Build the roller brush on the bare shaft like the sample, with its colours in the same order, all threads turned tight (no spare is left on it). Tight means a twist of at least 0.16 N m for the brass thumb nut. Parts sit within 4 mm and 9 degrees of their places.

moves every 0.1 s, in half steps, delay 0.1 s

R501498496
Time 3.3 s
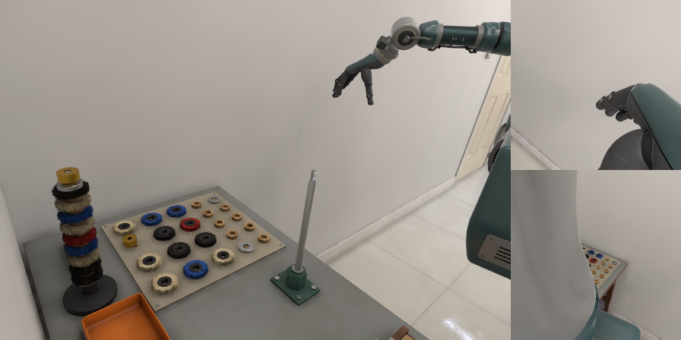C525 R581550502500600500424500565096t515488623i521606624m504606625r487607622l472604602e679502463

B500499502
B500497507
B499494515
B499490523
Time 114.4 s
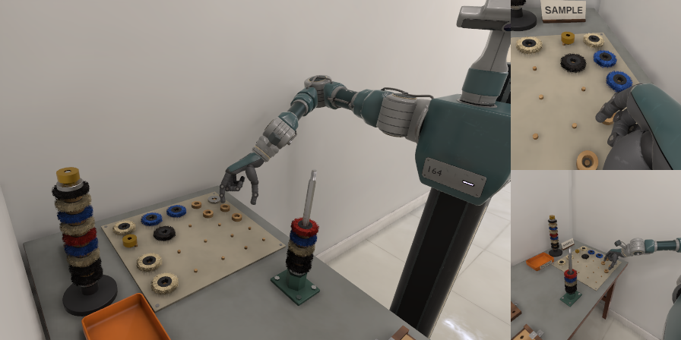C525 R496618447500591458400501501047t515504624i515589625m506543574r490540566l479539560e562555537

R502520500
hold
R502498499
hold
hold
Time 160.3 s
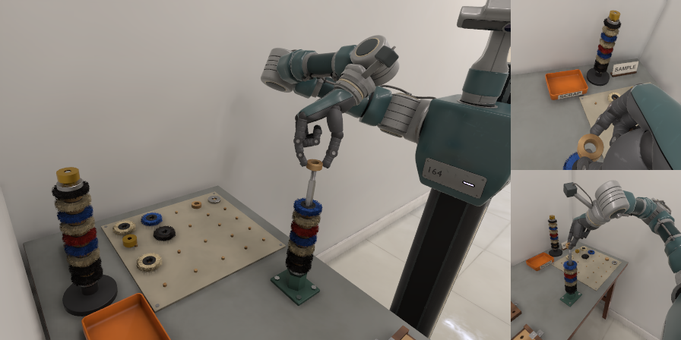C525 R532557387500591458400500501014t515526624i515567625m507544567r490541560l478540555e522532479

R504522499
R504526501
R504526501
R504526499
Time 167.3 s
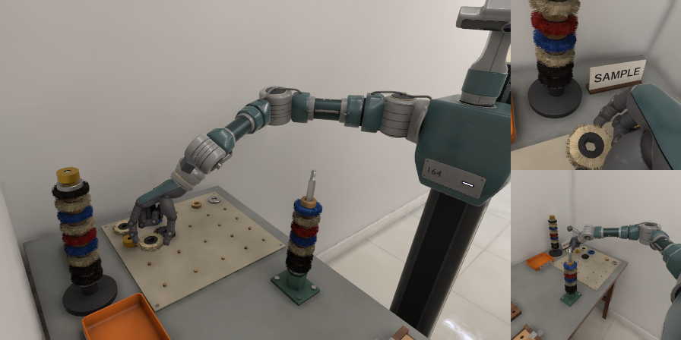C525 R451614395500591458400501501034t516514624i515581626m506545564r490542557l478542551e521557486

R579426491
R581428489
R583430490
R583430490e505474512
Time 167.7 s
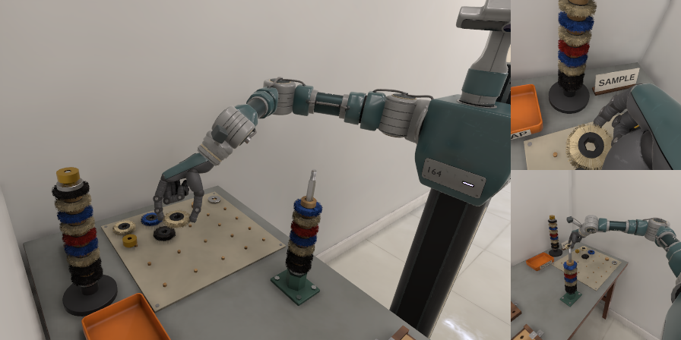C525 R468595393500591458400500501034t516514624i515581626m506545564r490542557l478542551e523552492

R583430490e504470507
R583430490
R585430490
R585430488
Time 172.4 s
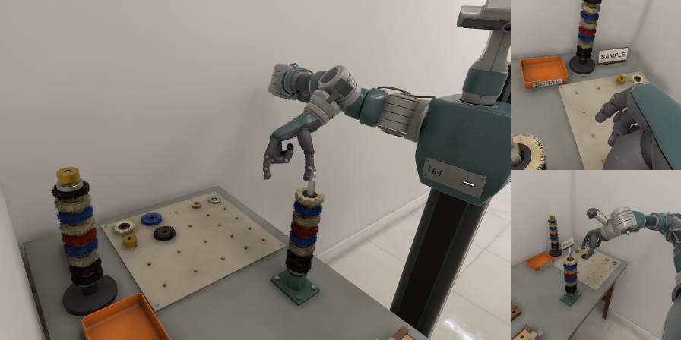C525 R520574406500591458400501501047t515504624i515589626m506544573r490540563l478540557e528544503

R429544571r500500502
R431548569r500500502
R431548571l500500501
R431548571
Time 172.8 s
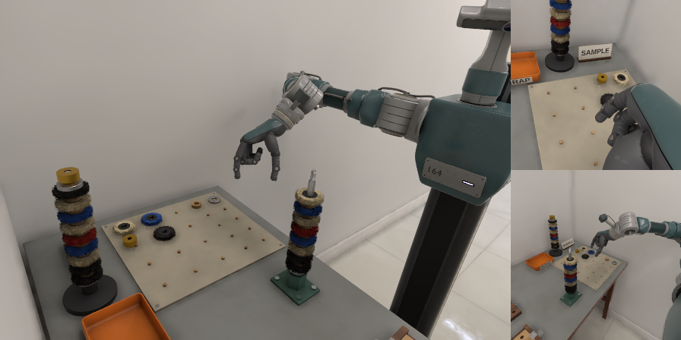C525 R504584421501591458400501501047t515504624i515589626m506544574r490540565l479539559e541551522

R431548571
R431548571
R431548569
R431546569
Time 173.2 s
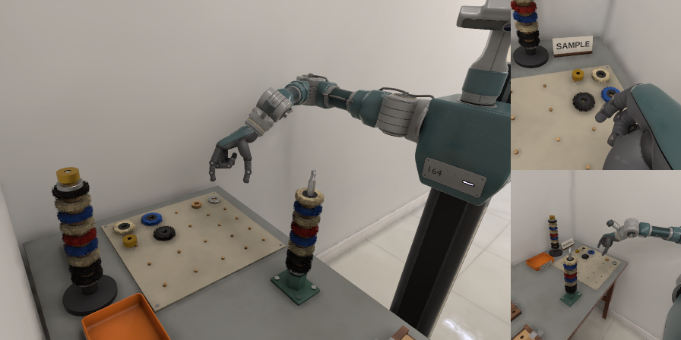C525 R488595437501591458400501500047t515504624i515589626m506544574r490540566l478539560e551554531

R431546569e518506511
R431548571e509506504
R434550568e500502498
R445560556501500502500e494498492
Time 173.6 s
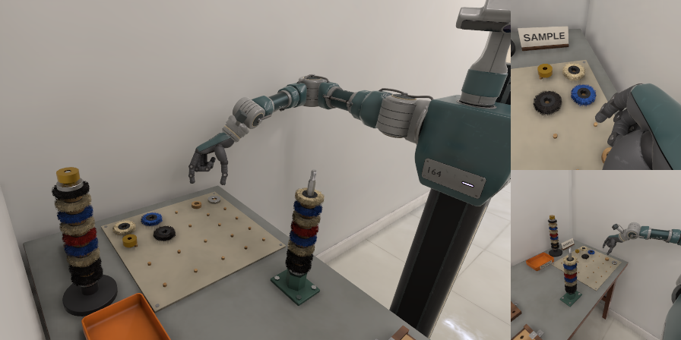C525 R472606453501591458400501501047t515504624i515589626m506544574r490540566l478539560e555554533

R458568543e486500488
R477560525e488502491
R494544509
R501522502
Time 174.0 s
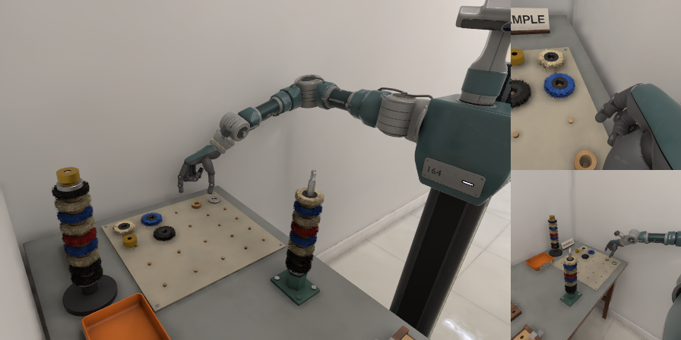C525 R464620461501591458400501500047t515504624i515589626m506544574r490540566l478539560e552554531

hold
R504500499
hold
Rt500503500i500499500
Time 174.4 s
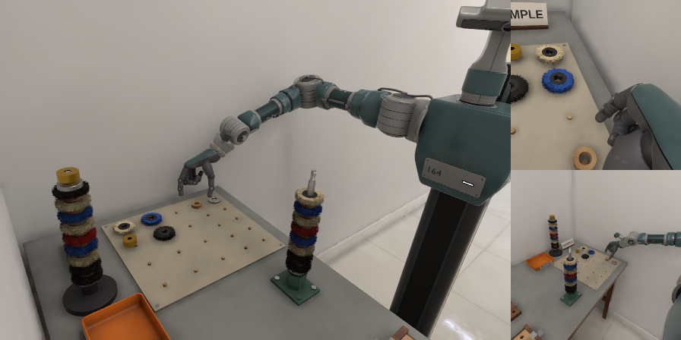C525 R464621461500591458400500500047t515504624i515589626m506544574r490540566l478539560e552555531

R505510497t500508500i500493500
R505524497t499512500i500490500
R504532499t499511500i500490500
R504530499t500499500i500500499
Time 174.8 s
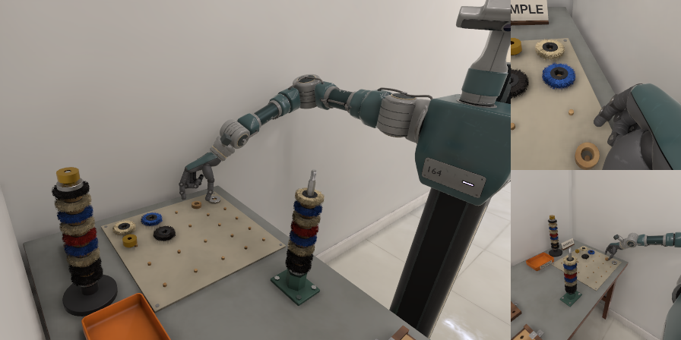C525 R464624461500591458400500500036t515512624i515582626m506544574r490540566l478539560e551555530

R504522501t500504499i500495499m500500499r500500499l500500499
R504514501t500499500i500497500m500500501r500500501l501500500
Rt500504500i500495500m500500501r500500501
Rt500501500i500499500
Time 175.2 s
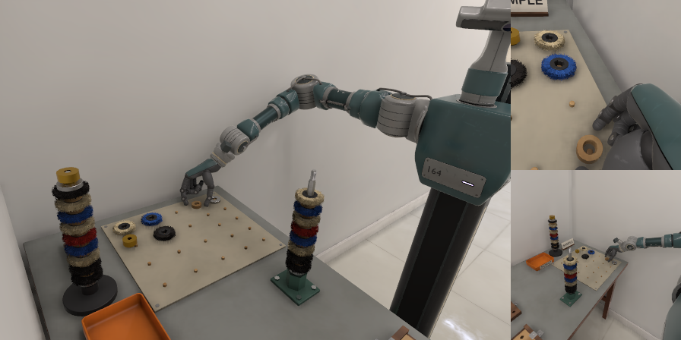C525 R465629461500591458400500501028t515516624i515576625m506543574r490540566l479539559e550555529

R502502499t500506500i500495500m500500499r500501499l500500499
Rt501510499i501491499m500500497r500500497l500500497
Rt500511498i501490498
R502500499t500509499i501492499m500500497r500500497l501500497
R502498499i500496500m500500497r500500497
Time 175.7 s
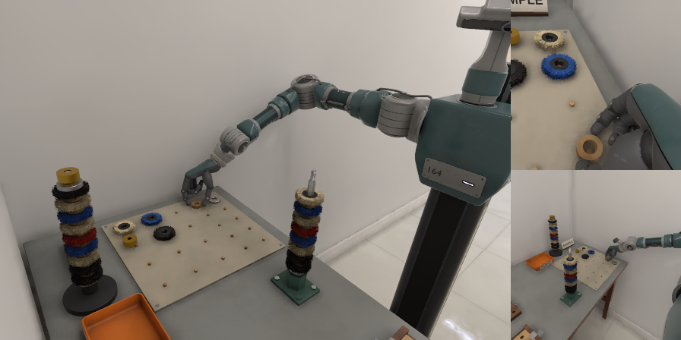C525 R465630461500591458400500501016t516524624i516567624m506543572r490540564l479539557e549555529

Rt499502500i500499500m500500497r500500497l500500498
Rt500503500i500498500m500500497r500500497l500500498
Rm500500497r500501498l500501498
Rt500502500i500499500m500501499l500501499
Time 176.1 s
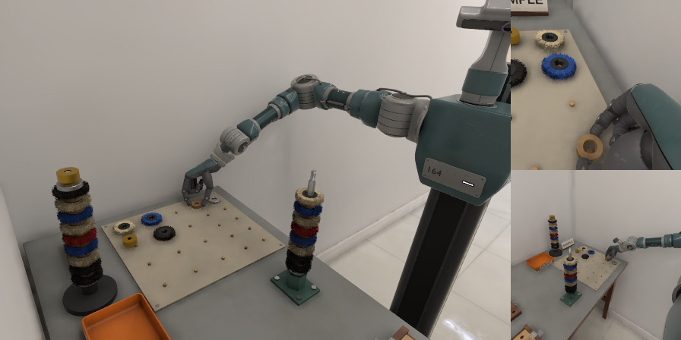C525 R465630461500591458400500500015t516525624i516567625m506543569r490540561l479539555e549555529

Rr499502500l500501500
Rm500500501l500500501
Rt500504500i500497500
R502498499r500500501
R502486499
R502470499
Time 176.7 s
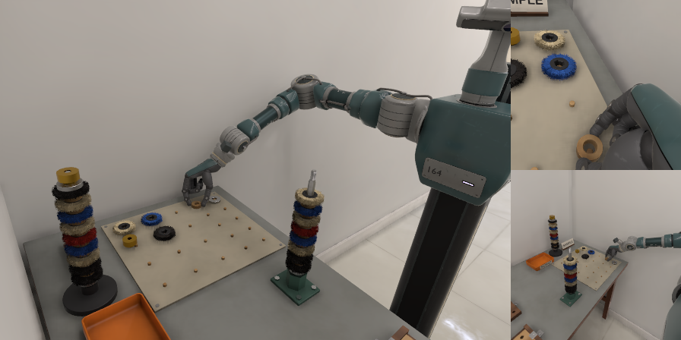C525 R465629461500591458400500500015t516525624i516567625m506544567r490542560l478540554e550555529

R505446495
R511424490t500505499i500495499
R524412477
R536412462
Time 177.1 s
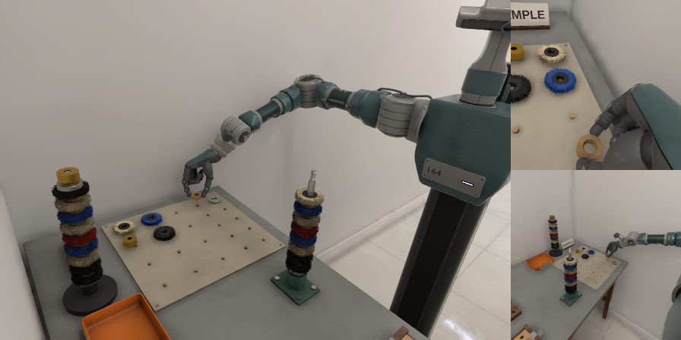C525 R465619460500591458400500501015t516526625i515567625m506544567r490541560l478540555e552554532

R549422446
R557432438498500500500
R562436435
R562438433500500500500
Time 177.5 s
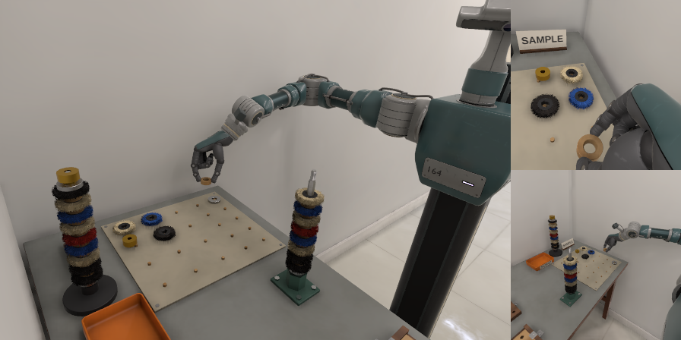C525 R475602449500591458400500501014t516526625i515567625m506544567r490541560l478540555e554554533

R562438433t500506499i501494499
R562438433r500500499
R562438433m500500499
R562438433l500500499
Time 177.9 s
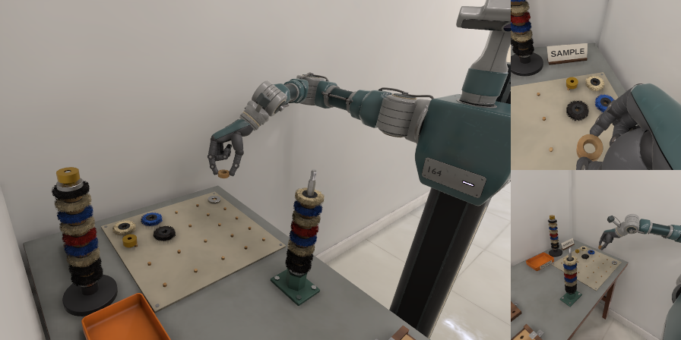C525 R487590437499591458400500501014t516526625i515567625m506544567r490541560l478540555e550553530

R562438433
R562438433
R562438433e455470448
R562438435e455460441
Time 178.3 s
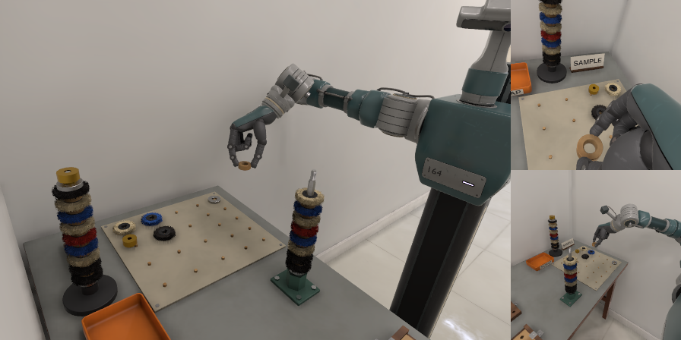C525 R501575421499591458400500501014t516526625i515567626m506544567r490541559l478540554e540551521

R562436435t500505499e456456435
R564442434i500495499
R567450428m500500501l501500501
R570462425t500506499i500494499
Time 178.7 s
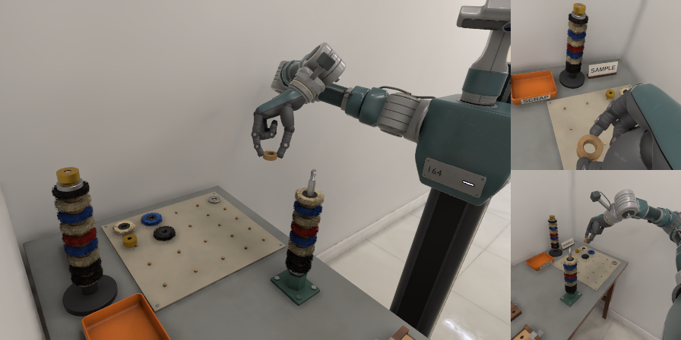C525 R515561407499591458400500501014t515526625i515567626m506544566r490541559l478540554e530541506

R568478426i501493498l501500500
R562492433m500500499
R550500451498500500500t500505499i501494499
R535502468i500496499m500501500
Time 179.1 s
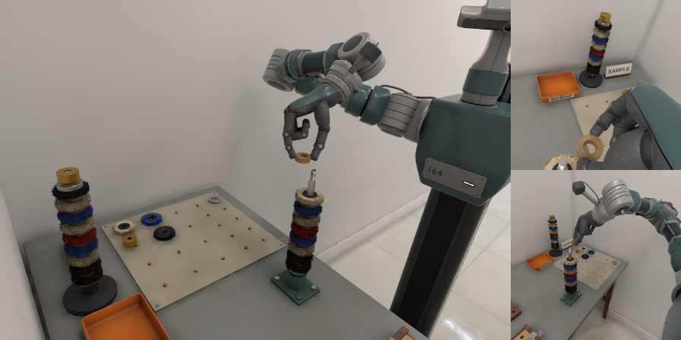C525 R529556391499591458400500501014t515526625i515566625m507544567r490541560l479540554e523532485

R518502484m500500501
Ri501495499r500500501l500500501
Rm500500501
hold
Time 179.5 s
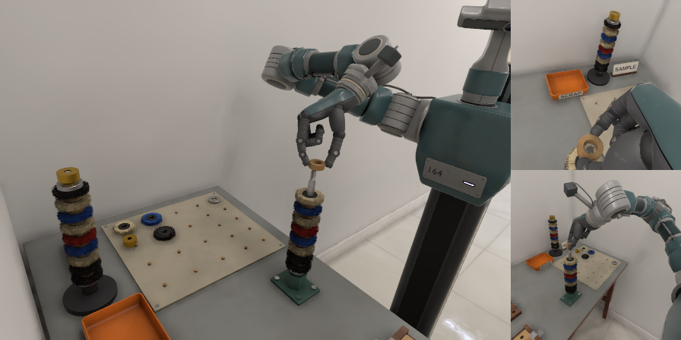C525 R533557386499590457400500501014t515526625i515567625m507544567r490541560l479540554e522530479

hold
R500500500
R496500501
R496502501
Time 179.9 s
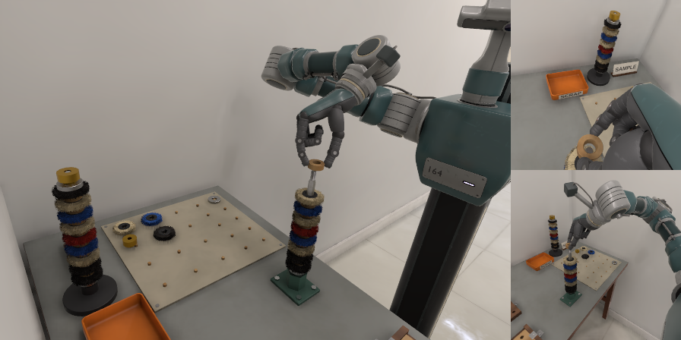C525 R532557386499590457400500501014t515526625i515567625m507544568r490541561l478540555e522531479

R500506500
R504516499e500502506
R504524499
R504526499
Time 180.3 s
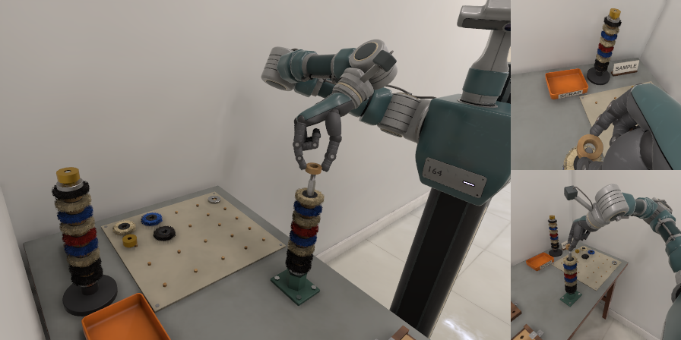C525 R532559387499590457400500501014t515526625i515567625m507544568r490541561l478540555e522531480

R504528499
R502528500
R502528500
R502532500
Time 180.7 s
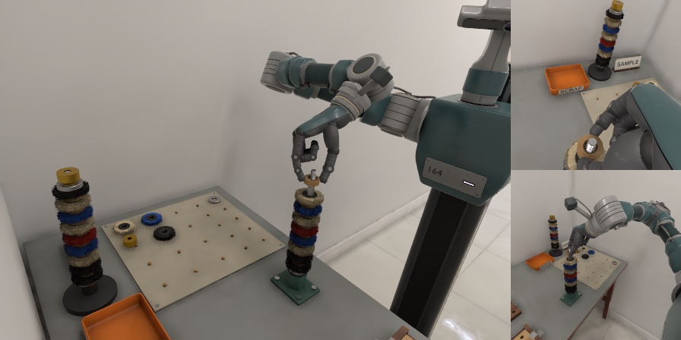C525 R532566386499590457400500501014t515526625i515567625m507544568r490541561l478540555e522534480

R504532499
R504520499t501504499i500495499
hold
hold
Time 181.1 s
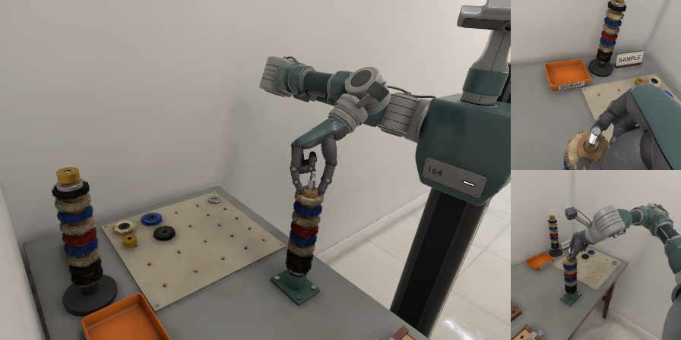C525 R532571386499590457400500501014t515526625i515567625m507544568r490541561l478540555e521537480

hold
hold
Rt500503499i500497499
Rt500501500i500499500
R502498500t500499500i500501500
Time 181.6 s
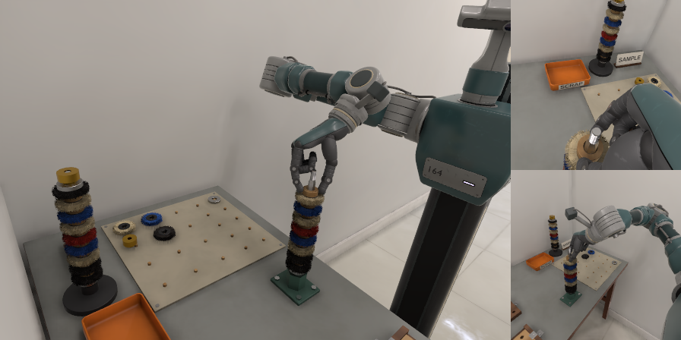C525 R532571386499590457400500501015t515525624i515567625m507544568r490541561l478540555e521537480

R501496502t500498500i500502500
R502494517t500498500i500503500
R497492536t500497500i500503500
R477492558t500493500i500508500m500500502r500500502l500500502
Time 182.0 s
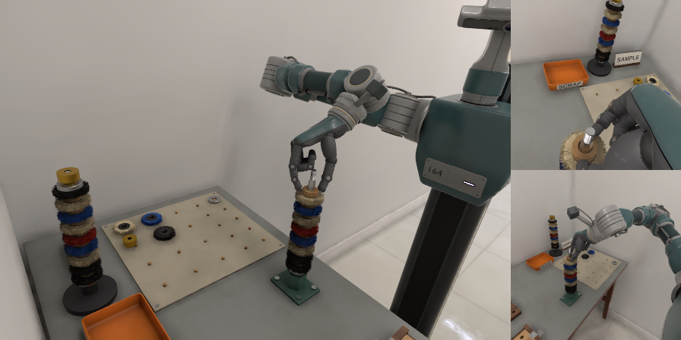C525 R532570389499590457400500501019t515523625i515569625m507544568r490541561l478540555e521537482

R453494571t500488500i500512500m500499503r500499503
R434508566t500485500i500516500m500500505r500499503
R420526554t500483500i500517500r500499503l500500502
R414542540m500500503r500500502
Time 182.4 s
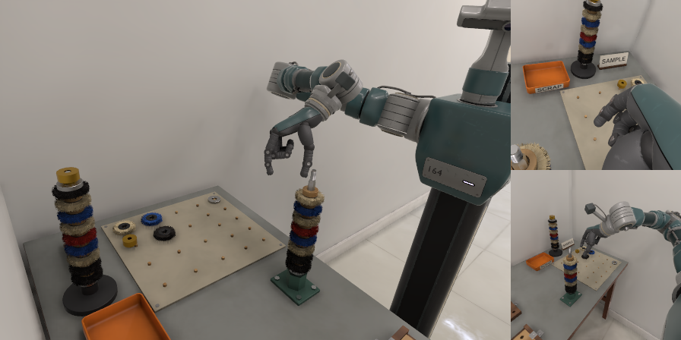C525 R522570402500590457400500501036t515512625i515582626m507543571r490540563l478540557e527542501

R412548531r500500502
R411552525l501500501
R412554523
R414554524
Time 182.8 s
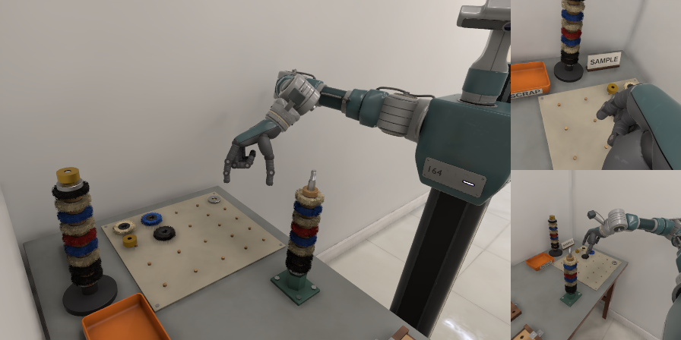C525 R499582410500591457400500501054t515500625i515593626m507543574r490540566l479540559e533549512

R413556526l500499501
R411554525
R412554523
R414554522
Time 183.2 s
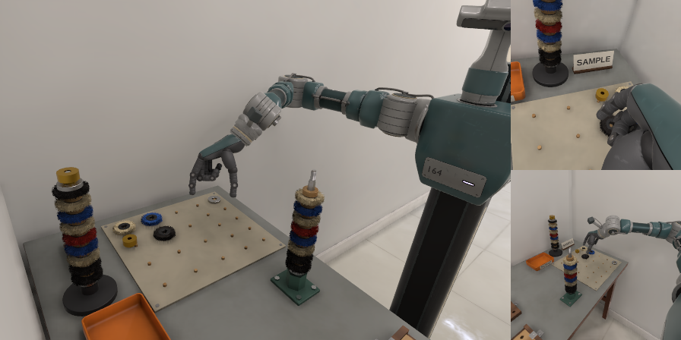C525 R480594416500591458400500501054t515500625i515593625m507543574r490540566l479539560e535552514

R414554522
R414554522
R416558522502500500500e479502470
R432566516e476500465
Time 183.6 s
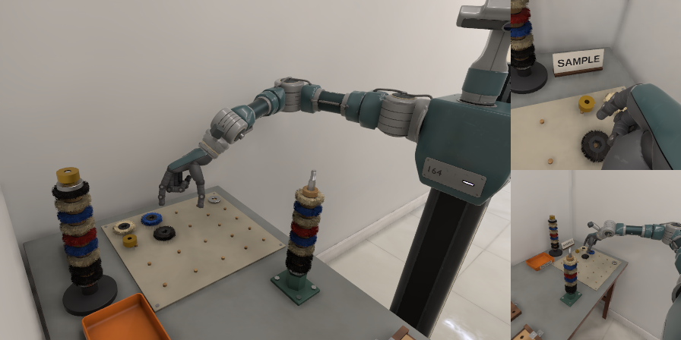C525 R460607421500591458400501501054t515500625i515593625m507543574r490540566l478539560e532554511

R450568510e480512466
R474558504
R493544502
R502522500
